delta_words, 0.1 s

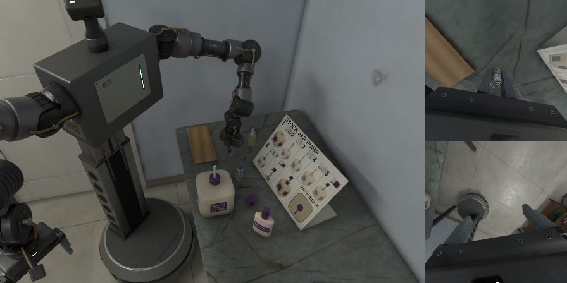R -388 724 300, 0 100 0, -56 0 -83, 110. L 92 1117 1044, 1 100 0, 82 -1 -57, 19. Base. Camera 1189, 0 71 71, 100 0 0

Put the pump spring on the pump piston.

R near 1 L left 9 up 50 near 29 cw 7 tipleft 1 close 10 B500500500
